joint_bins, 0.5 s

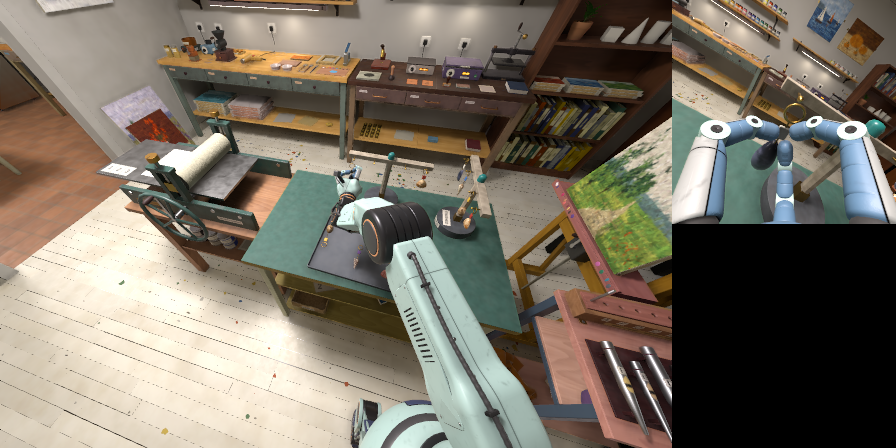R joints -31 70 66 -149 57 -112, 775 345 207, 100 9 3, 9 -100 1, 14, tips 0 -14 132, 12 8 132, -13 9 133. Torso joints 320. Base. Camera 43 229 767, 62 16 -77, 24 -97 0

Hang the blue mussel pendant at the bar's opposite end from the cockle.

131 131 113 131 117 127 0 128 128 128 127 127 128 128 128 128 128 128 128 128
